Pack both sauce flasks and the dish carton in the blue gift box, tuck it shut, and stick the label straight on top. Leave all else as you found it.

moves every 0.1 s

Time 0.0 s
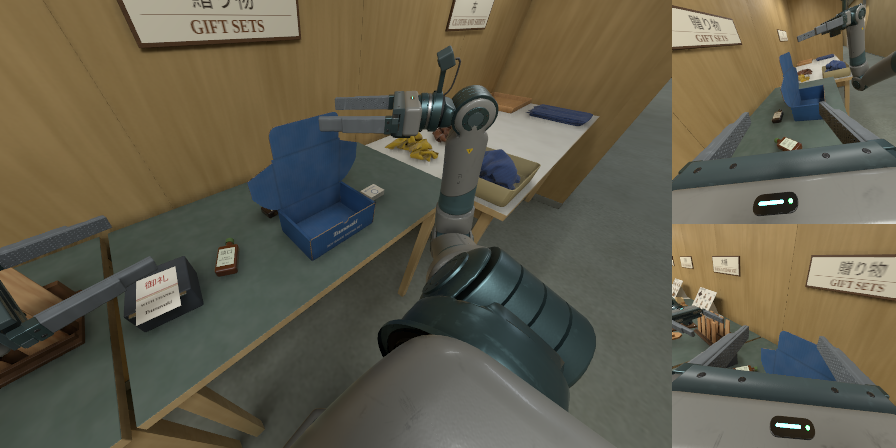C543 R494535374402507520520501598128e578613354 L414566311552513585584513447128e368616194 E454543

R500499498 L500499499
B499497499
B496490497
B491480494
B486469491
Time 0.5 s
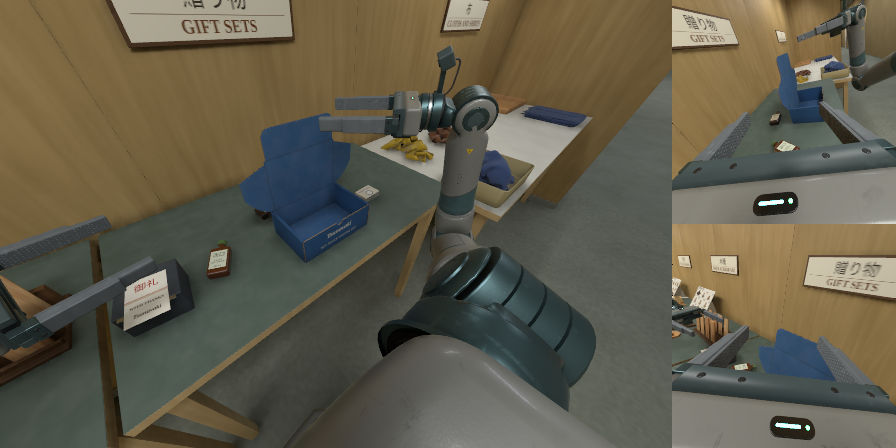C543 R494535373402508520520501598128e577613354 L415566311552513585584512447128e368615193 E454543

L505498500 B483460488
B480453486
B477447484
B474442483
B473440482
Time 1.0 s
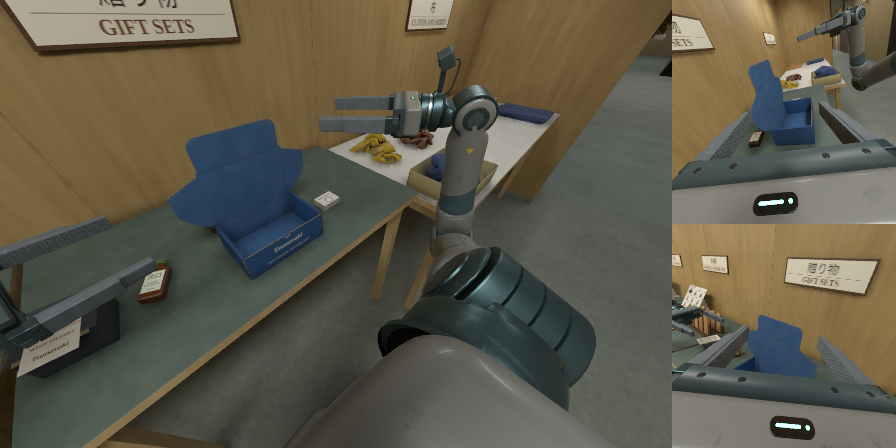C543 R494535373402507520520501598128e574613353 L415566311552513585584513447128e365615191 E454543

B473439482
B474440482
R499499499 B475442483
B476447484
B479453485
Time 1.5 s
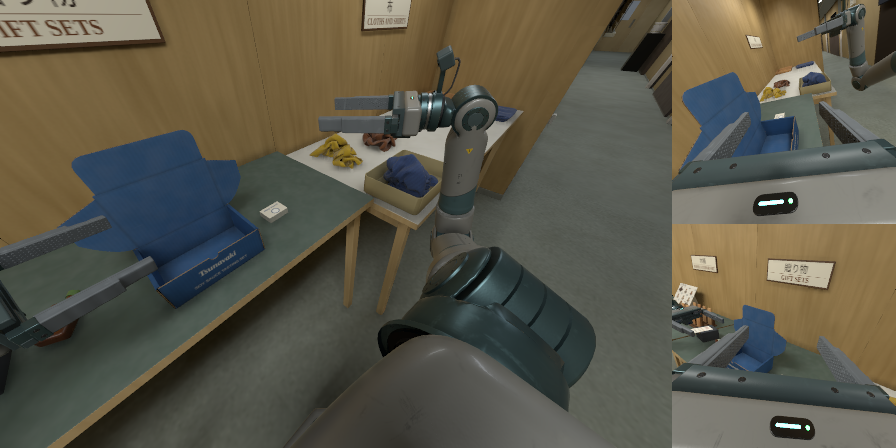C543 R494535373402507520520501598128e574613353 L414566311552513585584513447128e365615191 E454543

B483461488
B487469491
B491479494
B495489496
hold
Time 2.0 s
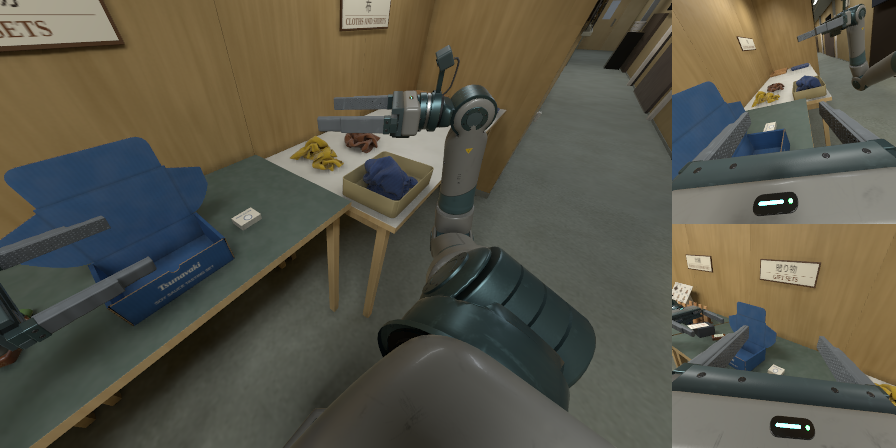C543 R494535373402507520520501598128e576612354 L414566311551513585584513447128e367616193 E454543

hold
hold
hold
hold
hold
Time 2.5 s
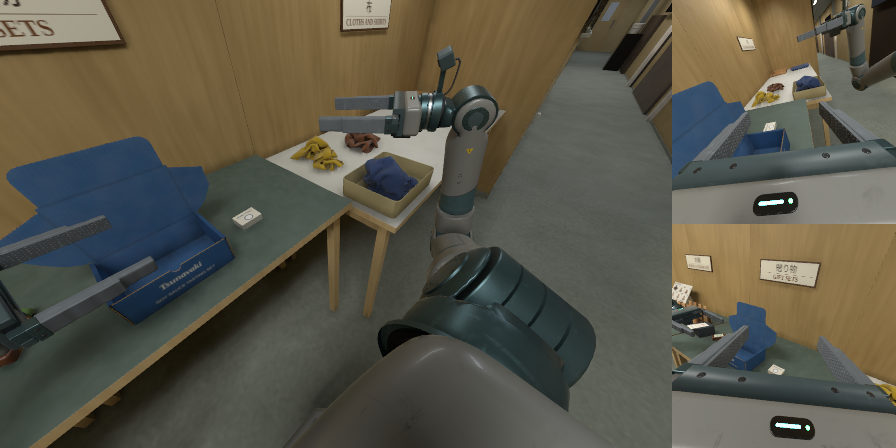C543 R494535374402507520520501598128e577613354 L414566311552513585584513447128e368615194 E454543

hold
hold
R500501498 L500502498
R501508498e499510500 L500509499e500510500
R500518498e499519500 L500518499e500519500
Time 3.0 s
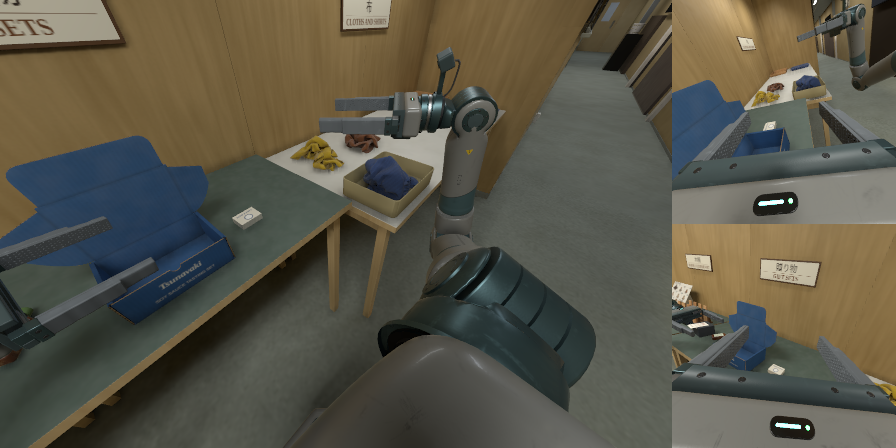C543 R494536374402507520520501598128e577612354 L414567311552513585584513447128e368615193 E454543

R500526499e499528499 L500527499e501527500
R500530499e498531497 L500530499e502530499
R500528499e499530498 L500528498e502529499
R500525498e500527500 L501525498e500526500
R500518498e502520504 L501518498e497522503
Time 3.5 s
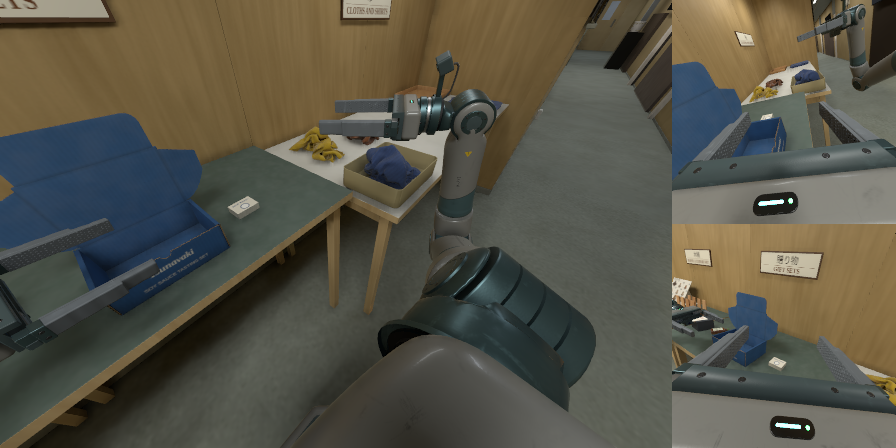C543 R494536374402507520520501598128e577613353 L415567311552513585584513447128e369615193 E454543

R500510498 L500510499
hold
hold
hold
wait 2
E509498
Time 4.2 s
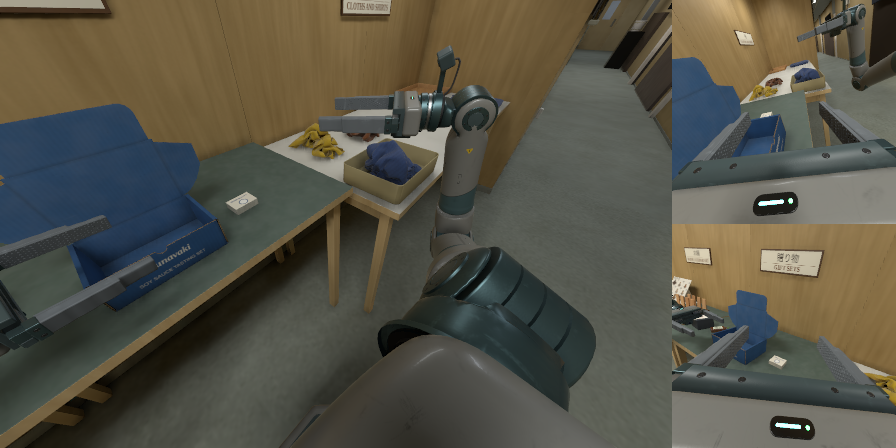C543 R494535374402507520520501598128e578613354 L414566311552513585584513447128e368615194 E454543

E533494
E566488
E599482
E622478
E631476
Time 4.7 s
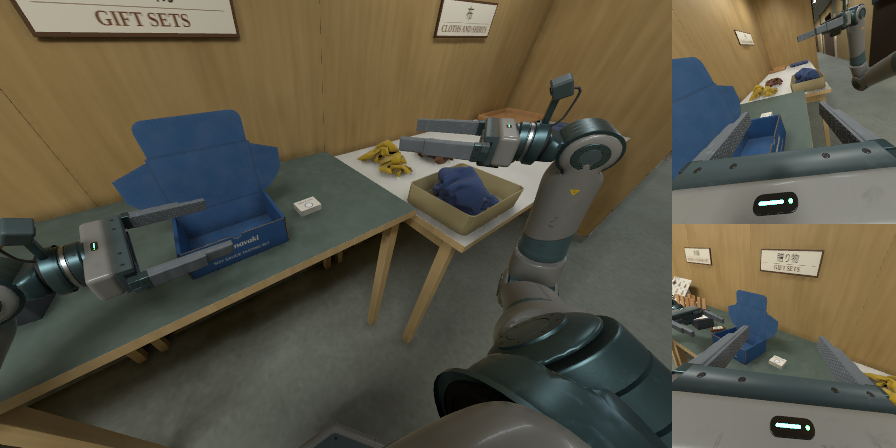C540 R536536368412507547547501588128e610614326 L442567332574513566565513425128e364617232 E471539

E625477
E604481
E571487
hold
hold
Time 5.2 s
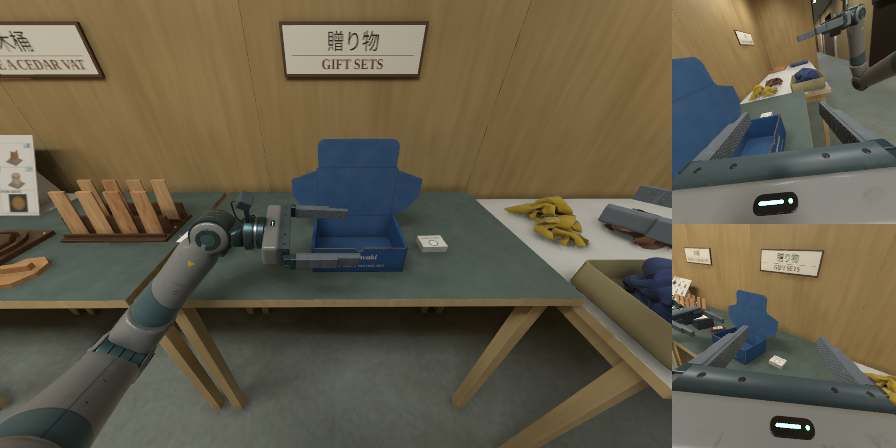C533 R608539324453507588588501547128e646616247 L509570345598513514513513402128e389619306 E505533

hold
hold
hold
hold
R499501501499500500475 L497501500500500501460
R495510511496500498500 L486507506499500504460
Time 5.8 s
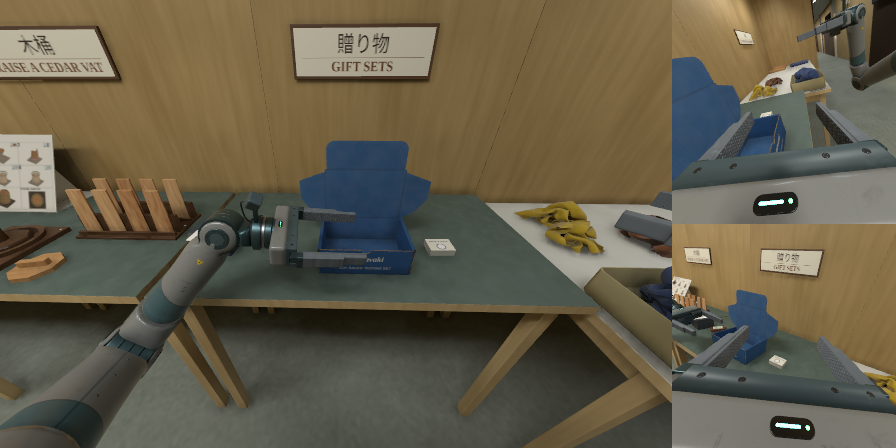C533 R609539322454508589589501546113e647616245 L511570345598514513511513401101e390619308 E506533

R490520523491501496500 L473514514498499507466
R485530534487502494500 L459520522498499511500
R483536540484502493500 L452525527497498514500
R482540544483502492500 L448527529497498515500
R482541545482502492500 L447527529496498515500
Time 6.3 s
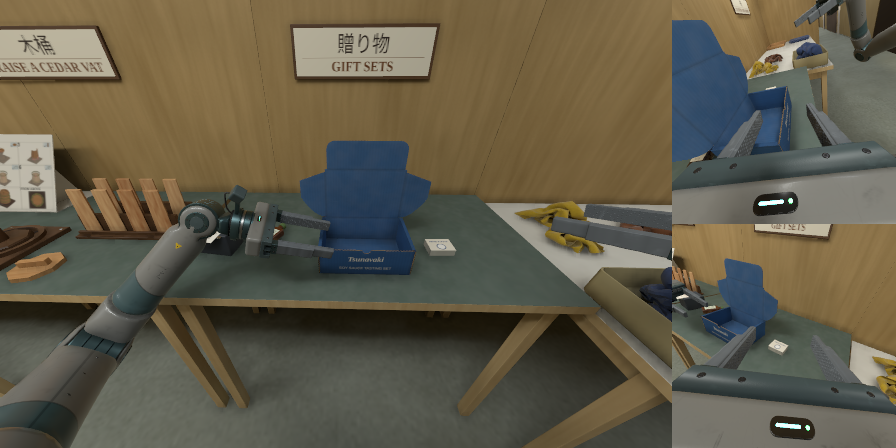C533 R603553338458530585590502544103e651609245 L493580355594531514511510401083e379612305 E506533

R482541545482502492500e514463520 L449527532496499515500
R483541544482503492500e509466530 L451526536496499515500
R482541544483504493500e500474541 L457524542497499515500
R481540544484505493500e492484549 L462522548497499514500
R477537543488508495500e482496554 L472517553497499513500
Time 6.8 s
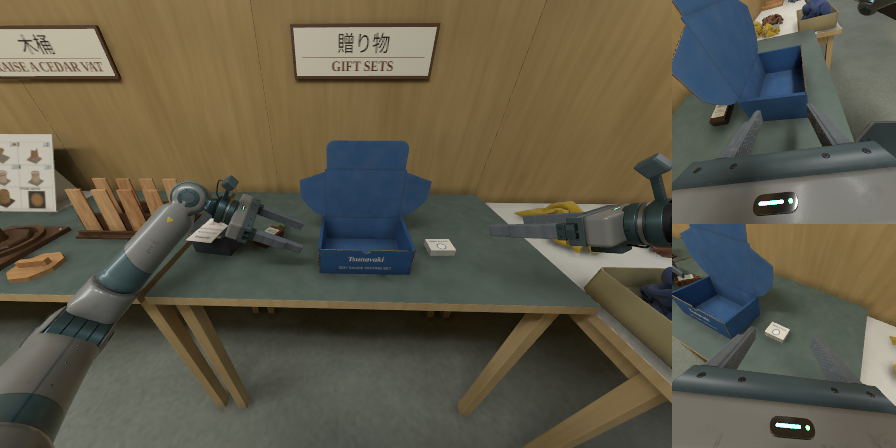C533 R595571358466555576592503538103e654596258 L474590373585551512510507401083e373602306 E506533

R474535542491512496500e474507556 L480514557497499511500
R471533541495517497500 L489510560498499510500
R469531540499519498500 L497506561499499508500
R469531538502520498500 L503503562499499507500
R472531536503518499500 L508501562499499505500
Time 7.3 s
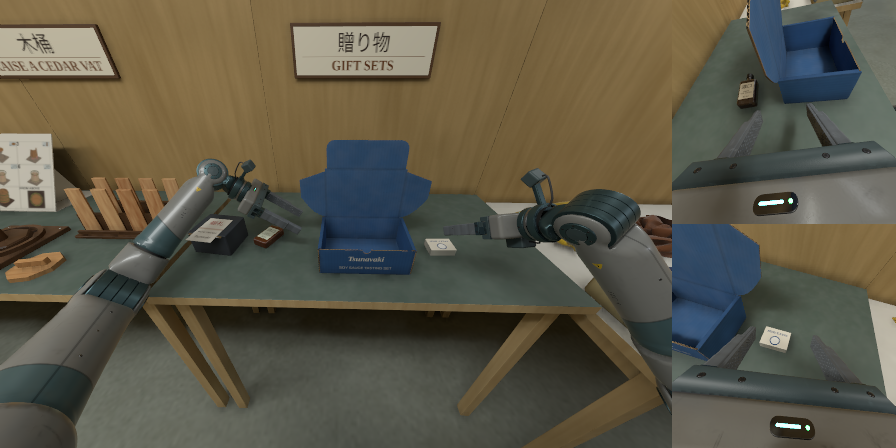C533 R583586375488560579599501514103e641601280 L470594399579561510509504401083e385592320 E506533

R478526530504515499500 L510500563499500505500
R484520523504511499500 L512500561499500505500
R491512512 L519496553499500504500
L526492542499499503500
R499500500 L530488524499499501500
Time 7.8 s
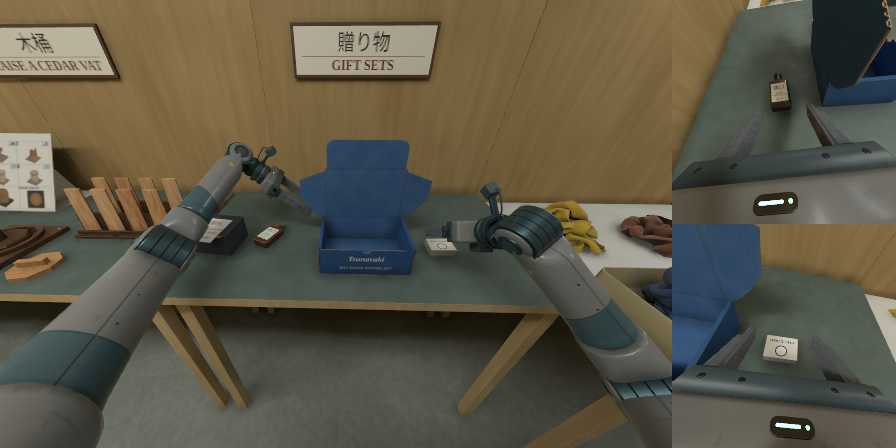C533 R578593382499558582600499502103e630608287 L477593422576565507508501400083e408576336 E506533

L528488510499500500500
L519491501
hold
L503498499500499500500
hold
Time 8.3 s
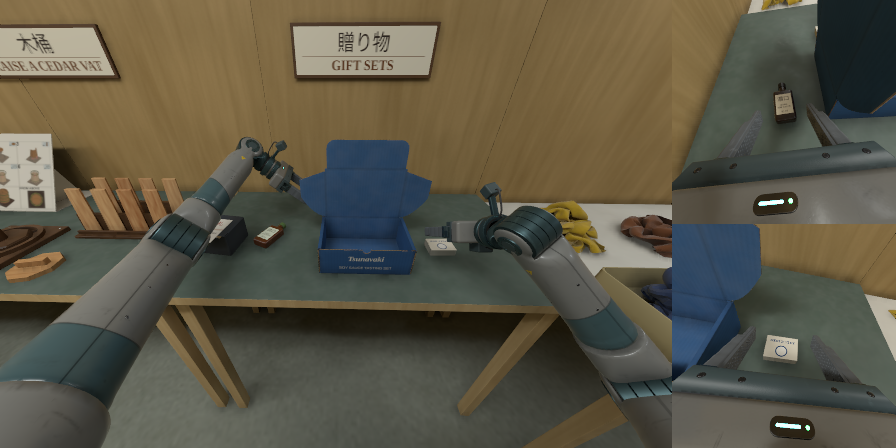C533 R578593383498557582600500502103e630608287 L483591423576565506508500400083e416571339 E506533

hold
hold
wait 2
R499498499 L499498497
hold
R499498498
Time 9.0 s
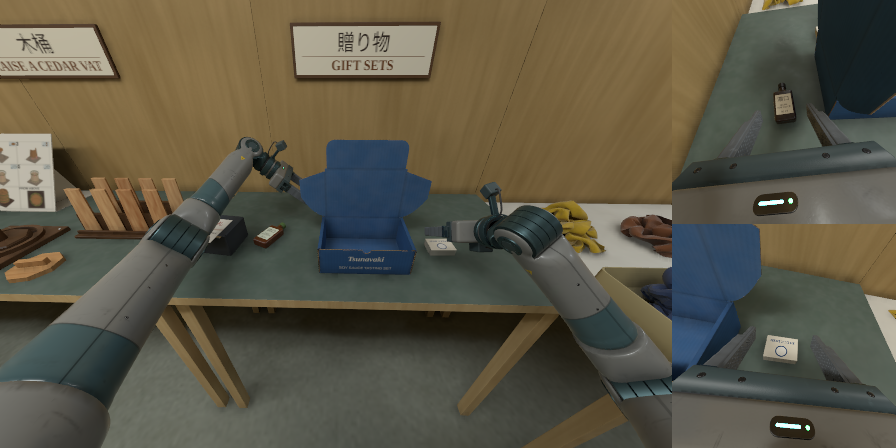C533 R578593383498557582600500502103e630608287 L483591423576565506508500400083e415571339 E506533

L500498498
hold
hold
L511506500
L521514501
L531521501
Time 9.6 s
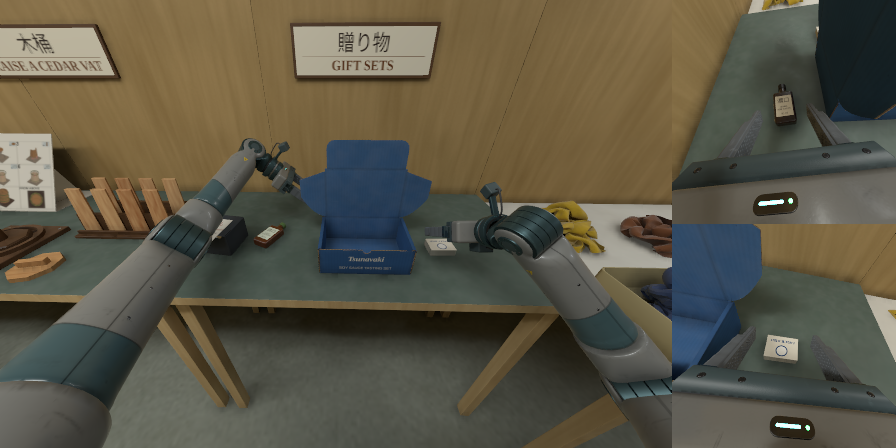C533 R578593382498557582600500502103e630608287 L486592424576564506508500400083e417572339 E506533

L534523501
L533523501500499500500
L530522502
L524519501
L519517500
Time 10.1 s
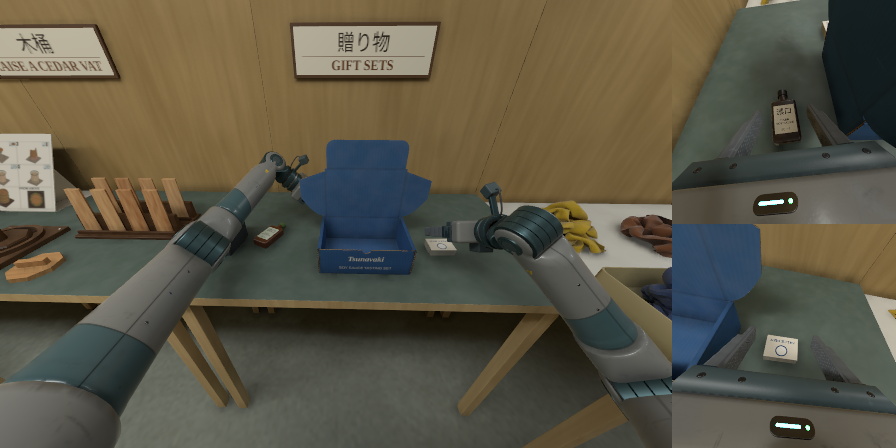C533 R578593382498557582600500502103e630608287 L500602425576565506509500400083e426576340 E506533

L514516499
L511514500
L508509499
hold
hold
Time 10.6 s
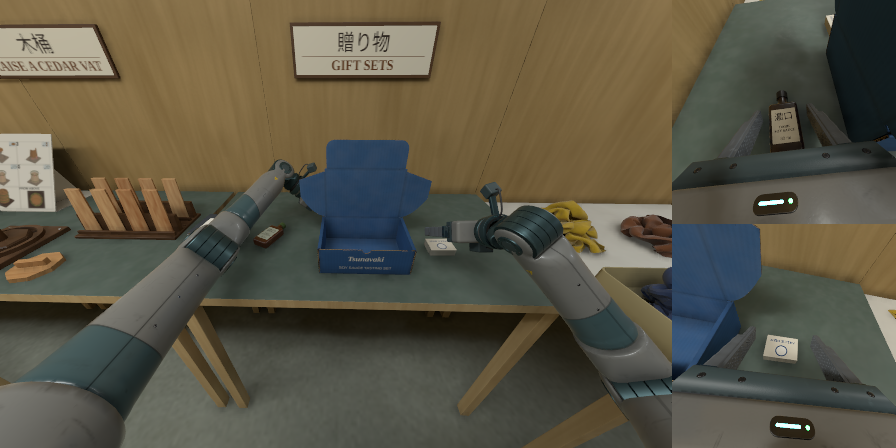C533 R578593382498557582600500502103e630608287 L505608425576565506509500400083e429578340 E506533

L499499499500500500460
L499499499500500500460
L499499499500500500462
hold
L498497498
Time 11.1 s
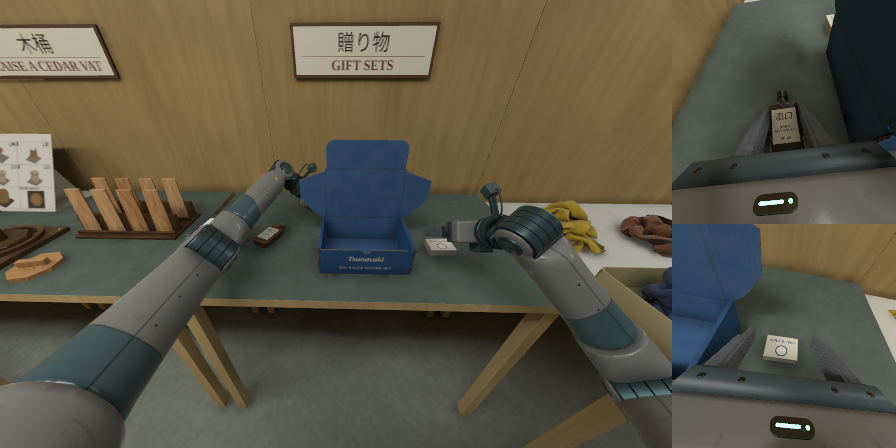C533 R578593382498557582600500502103e630608287 L505608425576565506509500400054e429578340 E506533

L490488498
L480476497
L467466496
L457461494
L451459493500498499500e469489496
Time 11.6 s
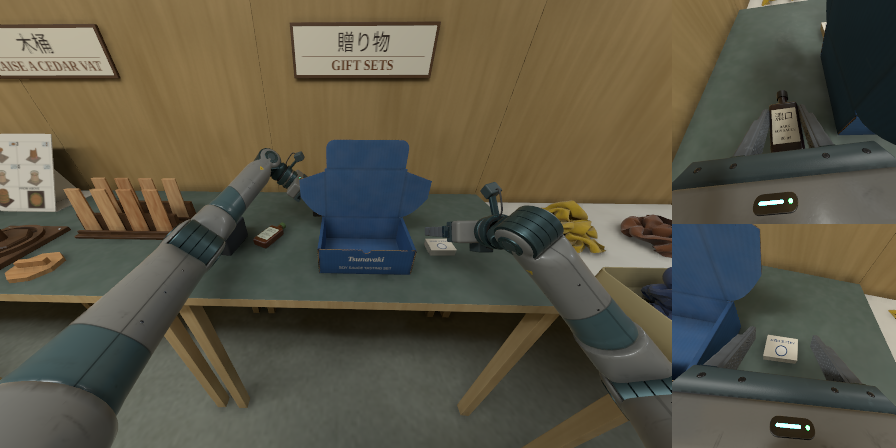C533 R578593382498557582600500502103e630608287 L493597424576565507509500400053e422575340 E506533

L449457492500495499500
L453453489499490498500
R500499499 L456450485497485498500
L459448483497481497500
L460447482496479497500
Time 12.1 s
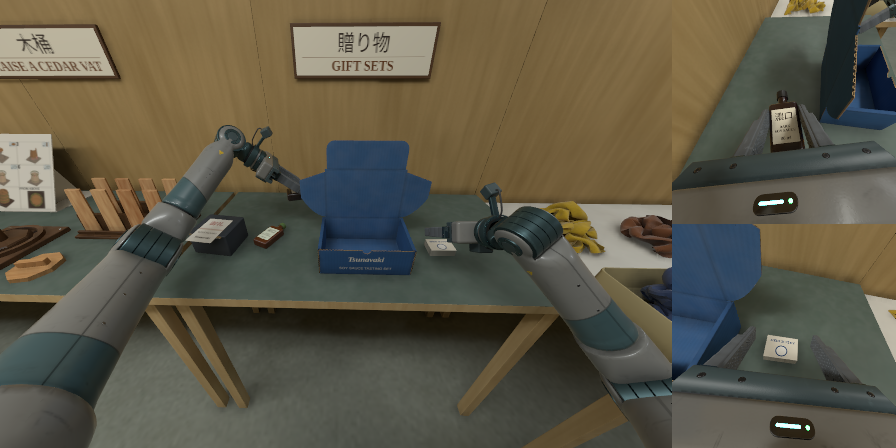C533 R578593382498557582600500502103e630608287 L475580420575564518526498403053e402574334 E506533

L462447481497478497500
L464447479496478497500
L469447474497478498500e466488484
L477448468497479499500
L490453461498481501500
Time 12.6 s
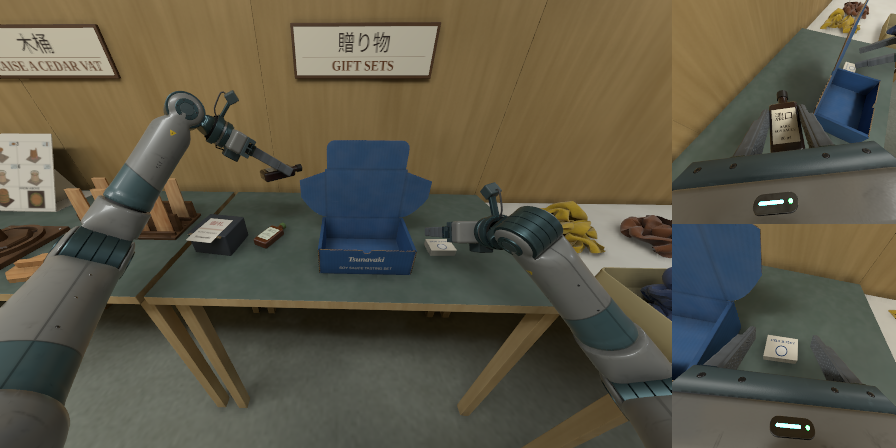C533 R578593382498557582600500502103e630608287 L460555409566563541558492419053e385569326 E506533

L504459454498484502500
L519469450499488503500
L530477449499492504500
L539487450499495505500
L544493452500497506500
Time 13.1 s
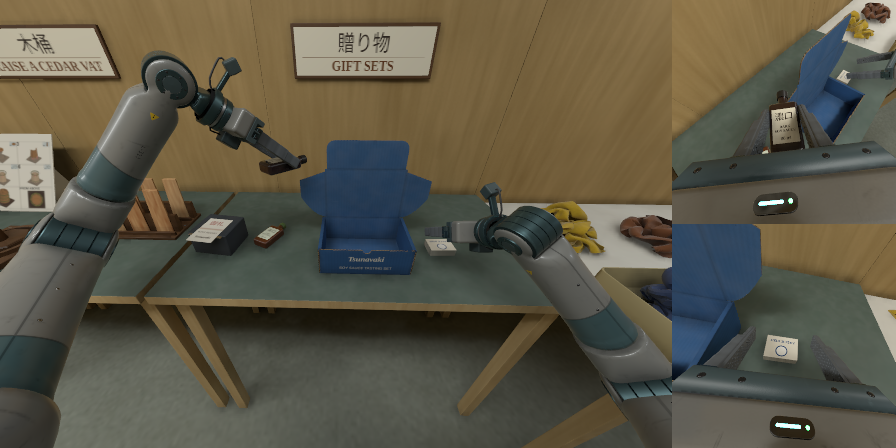C533 R578593383498557582600500502103e630608287 L470545389555567550571495430053e382561325 E506533

L549500455500496505500
L551505460500494505500
L553513467500490504500
L554520474500487504500
L553526483500484502500e550492521
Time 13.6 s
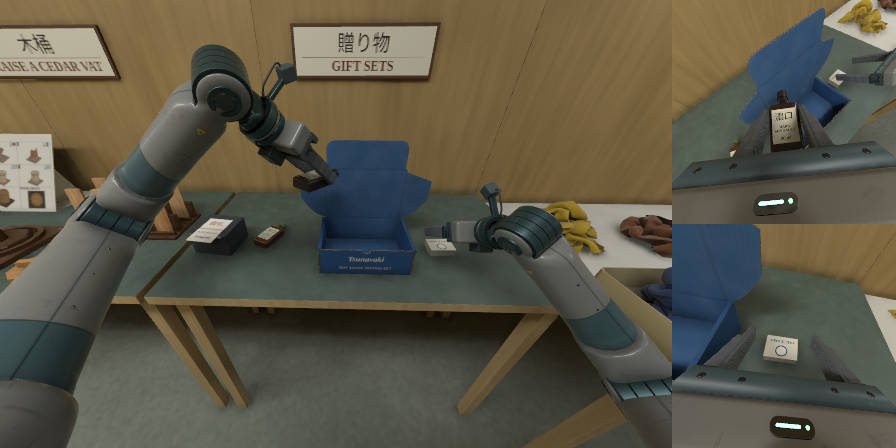C533 R578593383498557582600500502103e630608287 L490548375544570556579500438053e396555333 E506533

L552532490500481501500e550486518
L548536498501479500500e547483515
Re498502501 L544540504501478500500e550486513
L542541508501478499500e550482510
L540543510500478499500e553481508
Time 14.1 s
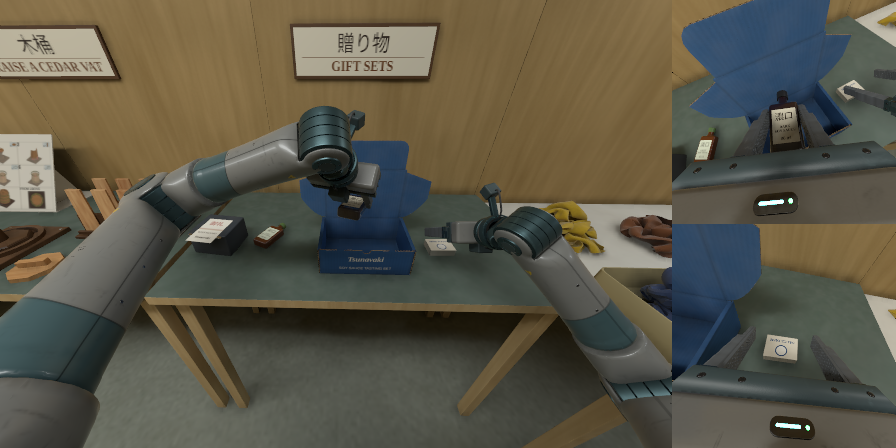C533 R578593382498558582600500502103e630608287 L513566375522570568595501468053e417549340 E506533

L538541511501478499500e556477505
L536539510501478499500e558483504
L530533509501481499500e552489502
L524526507500485499500e542491500
L513515504500491499500e525494499
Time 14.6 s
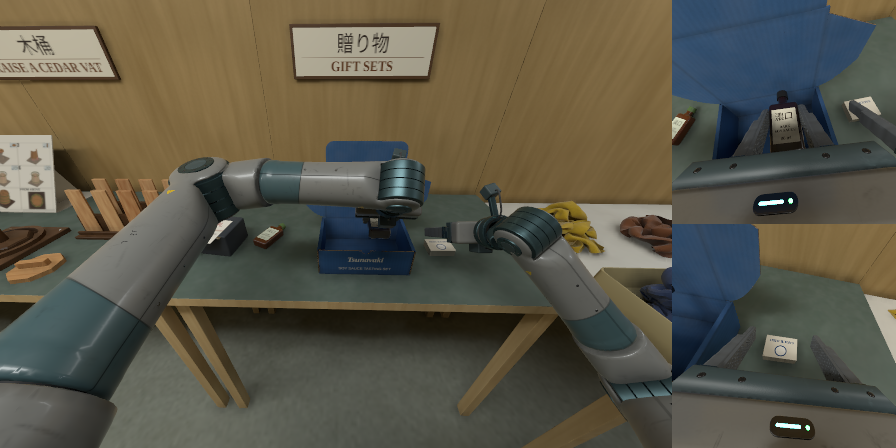C533 R578594382498557582600500502103e629609287 L527582380503569572600500496053e440542342 E506533

Le512497499
hold
L499499499
hold
hold
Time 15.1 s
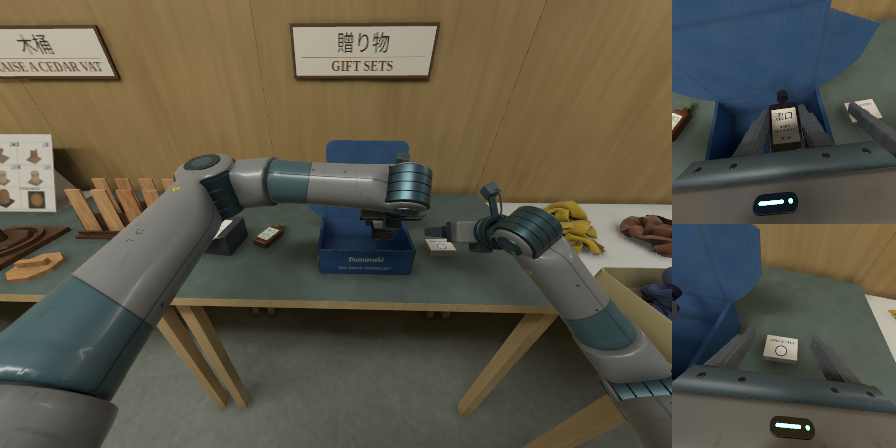C533 R578593382498557582600500502103e629609287 L528583380501569572600500498053e443541342 E506533

hold
L499511502
L499524505
L499537507
L499540508
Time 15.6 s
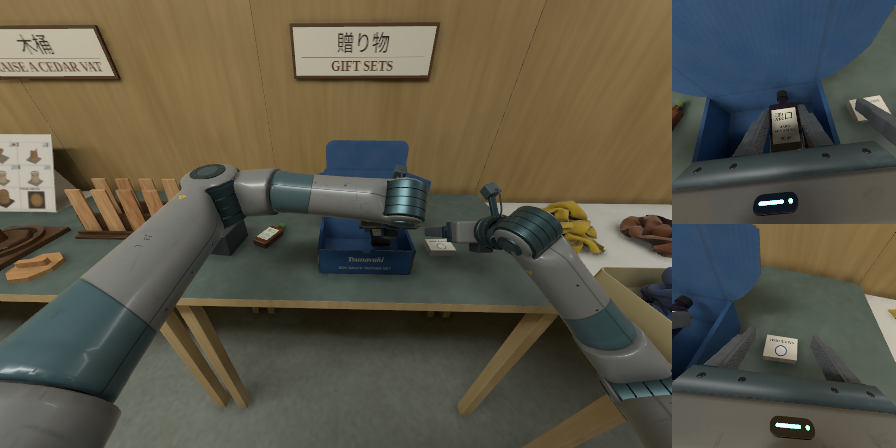C533 R578593382498557582600500502103e629609287 L528592382501569572600500498053e443545342 E506533

L499536506
L499529504
L499522502e502512500
Re499501501 L499517501
L499515500
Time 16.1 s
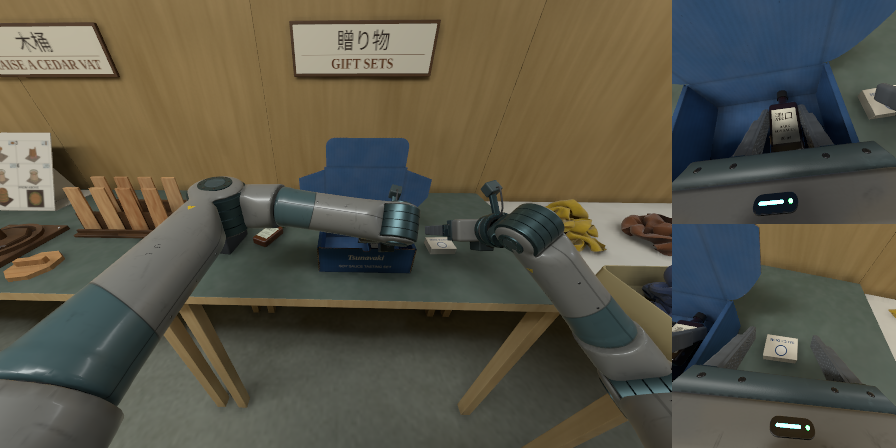C533 R578592382498557582600500502103e629608288 L528603384501569572600500498053e443552343 E506533

L499512499
L499510498
L499505499500500500516
hold
hold
hold
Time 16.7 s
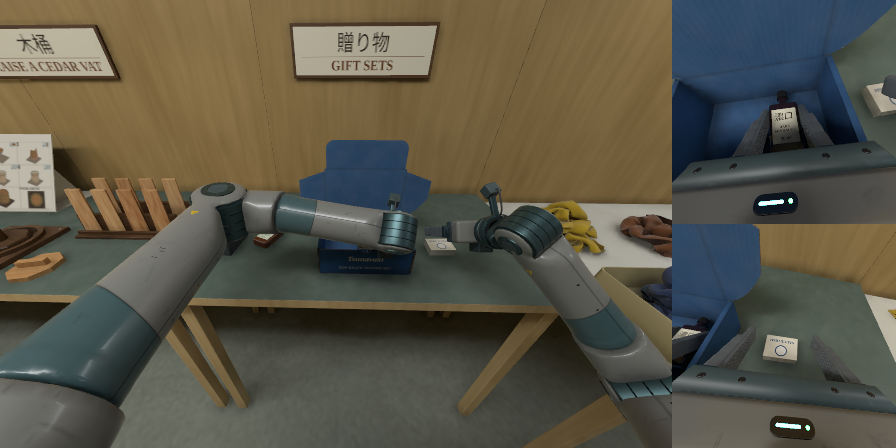C533 R578593382498557582600500502103e629609288 L528607384501569573600500498053e443554343 E506533

hold
hold
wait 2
L499497499
L499488498
L499476497
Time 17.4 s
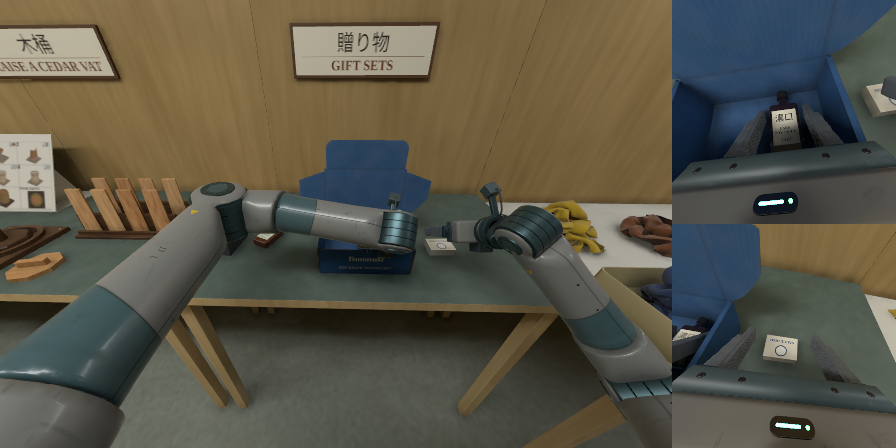C533 R578593382498557582600500502103e629609287 L528606384501569572600500498069e443554343 E506533

L499462494
L496453492500500500515
L485450494502502500500
L470453498504503500500
L455463504506504500500
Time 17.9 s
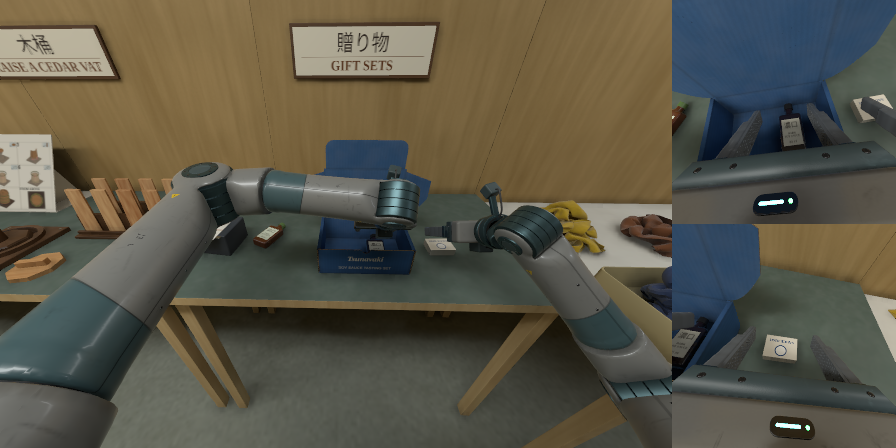C533 R578593382498557582600500502103e629609288 L524588382503567574600500496084e437543342 E506533

L445474509507505500500
L439484511506505500500
L437489510505505500500e426501486
L436492508503505499500e425503481
L436495506502505499500e426504476
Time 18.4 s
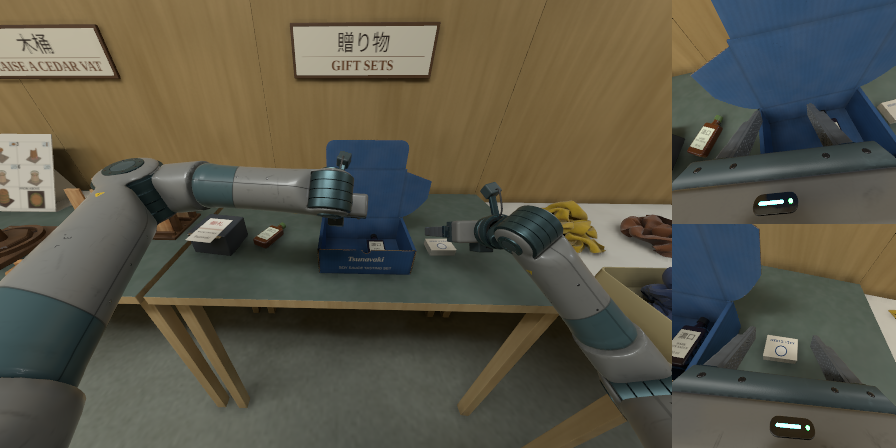C533 R578593382498557582600500502103e630609287 L499580386509561579599500489084e409541337 E506533

L436498506501505500500e427507472
L436501506500505500500e431510468
L437505507498505501500e432509464
L437509509496506501500
L439514512495508501500
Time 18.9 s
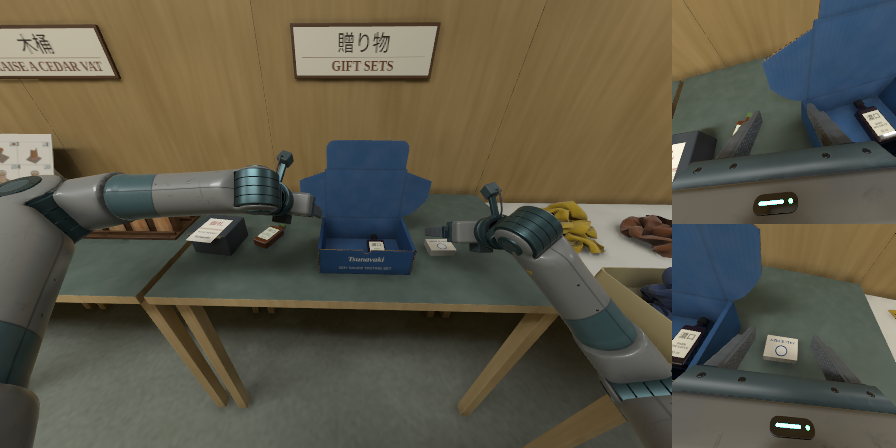C533 R578593383498557582600500502103e630609287 L472582389515562577598500481084e379545323 E506533

L441518514494509501500
L444522515493510502500
L448523515493509502500e467508468
L457520513493508502500
L467515510495506502500
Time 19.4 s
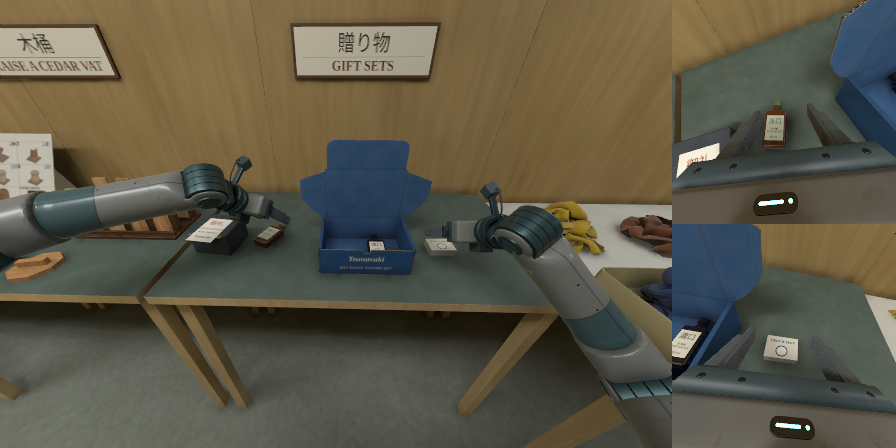C533 R578593383498557582600500502103e630609288 L449591396523570568595500468084e360549307 E506533

L481508506497504501500
hold
hold
L500499499
L500499499
hold
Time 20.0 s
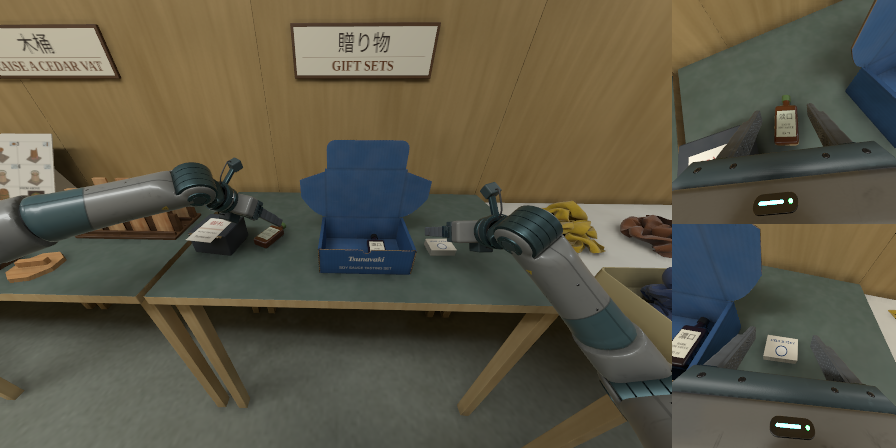C533 R578593383498557582600500502103e630609288 L444593397525572565593500464084e358550304 E506533

L501506502
L504518507
L506528510
L506530510500499500500
L504527508
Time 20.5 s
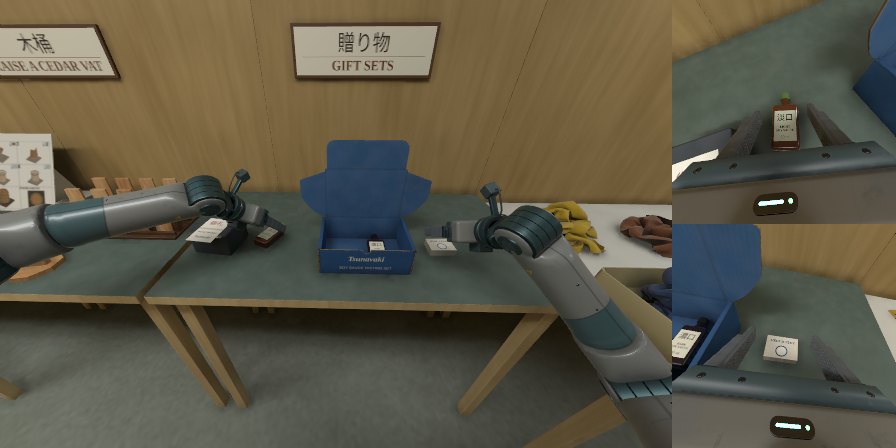C533 R578593383498557582600500502103e630609288 L445601400525572565593500464084e360554307 E506533

L503523505
L502517503e503506504
L501510501
hold
hold
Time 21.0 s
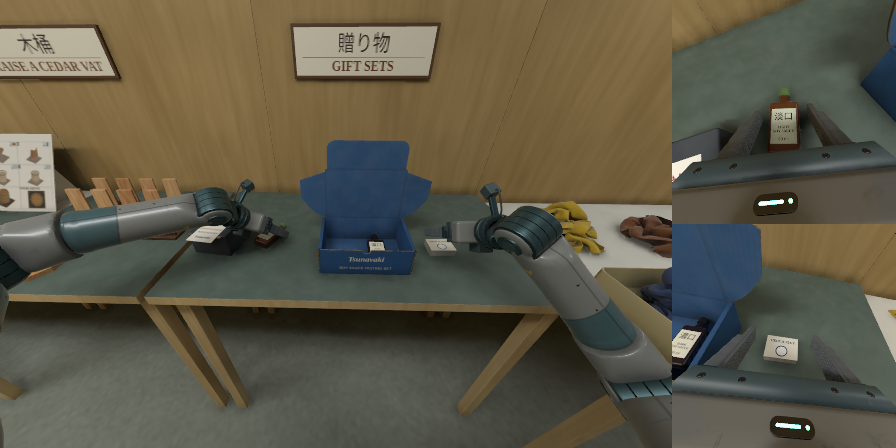C533 R578593383498557582600500502103e630609287 L446609402524572565594500465084e361557308 E506533

L500499499500500500460
L500499499500500500460
L500499499500500500467
hold
L501492496
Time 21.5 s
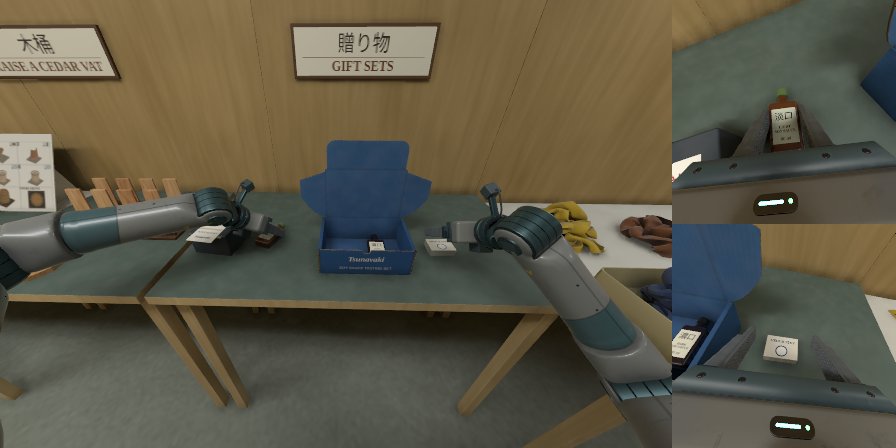C533 R578593383498557582600500502103e630609287 L446608402525572565594500465054e361557308 E506533

L502481492
L509470483502498500500
L520468471503496500500
L529468461504494500500
L535470457504493500500e516487516
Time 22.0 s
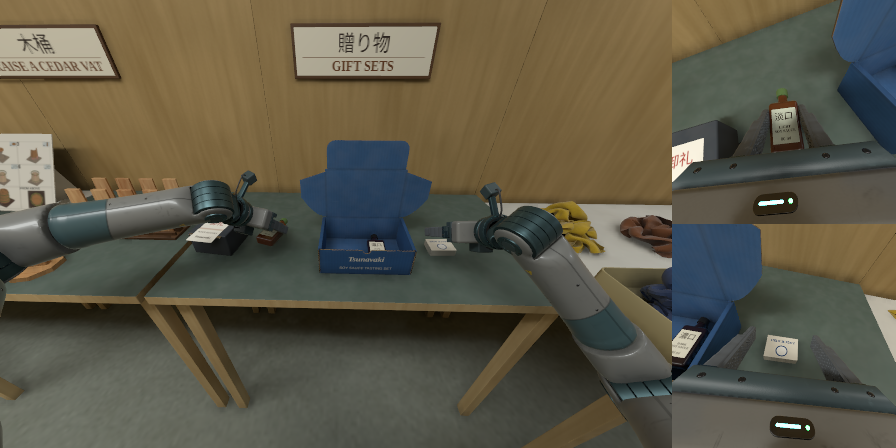C533 R578593383498557582600499502103e630609287 L453598392521570568595501470054e362553309 E506533

L538470459503493499500e522484521
L542469462503493499500e532480528
L545467468503492498500
L548465474503491498500
L550465480502490498500
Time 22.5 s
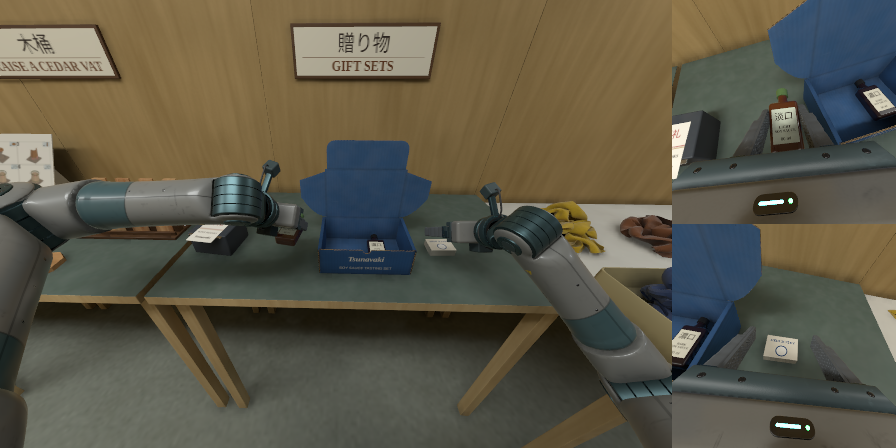C533 R578593383498557582600499502103e630609287 L471584378514566574598500481054e375545320 E506533

L553466486501490498500e564472537
L555473492499491498500e570473533
L558484498497492499500
L558498503494493500500
L555511508492494501500
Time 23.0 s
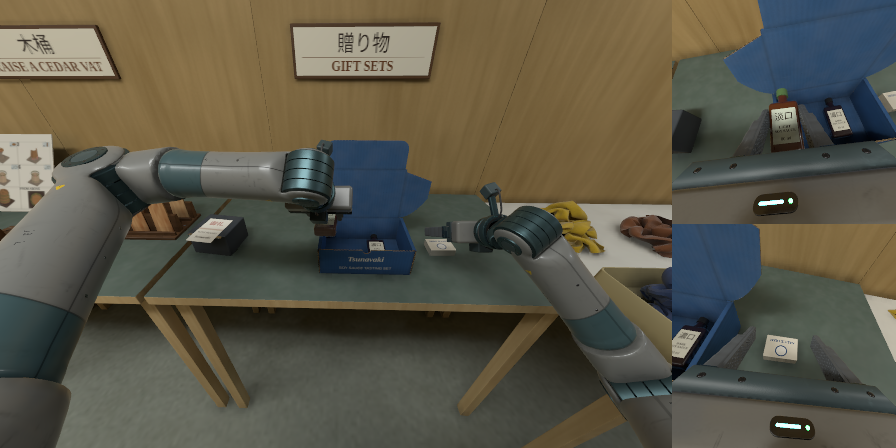C533 R578593383498557582600500502103e630609288 L495577377505569572600498494054e404536335 E506533

L548517510491496502500
L537518509492497502500
L525512506
L512506503498499500500
L504501500499500500500
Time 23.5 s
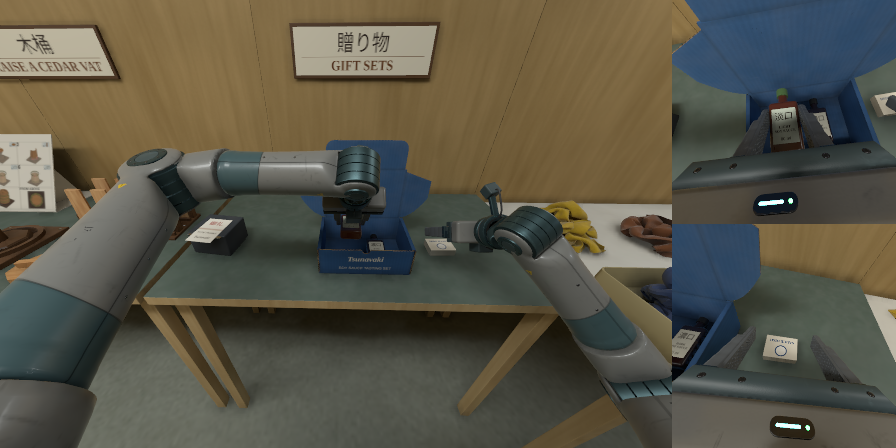C533 R578593382498557582600500502103e629609287 L508583381501576565600500498054e423538340 E506533

hold
hold
hold
L499511502
L498524505e498514502
L498537507
